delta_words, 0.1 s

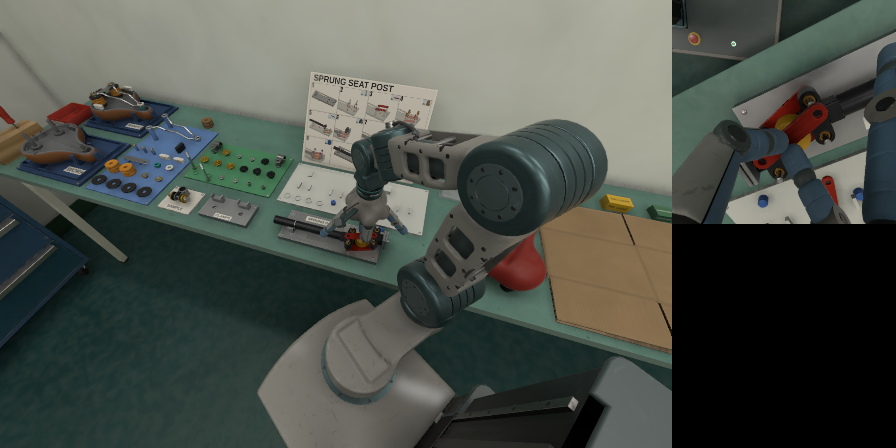R 73 594 430, 0 100 1, -3 -1 100, 0, tips 0 -8 156, 106 0 152, 0 10 157, -109 0 150. Camera 1464, 0 79 61, 100 0 0

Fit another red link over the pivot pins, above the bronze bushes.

R near 3 tipnear 1t500510494i503500498m500483490r500500500
